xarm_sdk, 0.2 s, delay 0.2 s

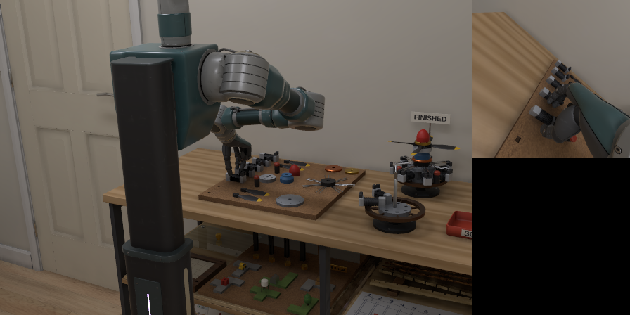R 542 112 61, 0 -1 -100, 100 -8 0, 45, tips 14 17 124, 24 77 125, 7 77 126, -10 40 66, -22 39 60. Base. Camera -1135 -737 695, 85 43 -30, 43 -90 -5
arm.set_servo_cartesian([541.6, 112.4, 61.1, -179.9, 0.6, 85.4])
arm.set_gripper_position(402)
arm.move_thumb(14.4, 16.7, 124.4)
arm.move_index(24.0, 77.2, 125.3)
arm.move_middle(6.5, 77.0, 125.6)
arm.move_ring(-9.7, 40.5, 65.9)
arm.move_little(-21.5, 39.4, 59.7)
base.move(0.0, 0.0, 0.0)

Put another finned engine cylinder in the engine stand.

arm.set_servo_cartesian([542.0, 111.9, 51.4, -180.0, -0.5, 85.4])
arm.set_gripper_position(307)
arm.move_thumb(15.4, 22.7, 124.4)
arm.move_index(24.0, 72.2, 125.3)
arm.move_middle(6.5, 71.0, 125.6)
arm.move_ring(-9.7, 40.5, 65.5)
arm.move_little(-21.4, 39.5, 59.7)
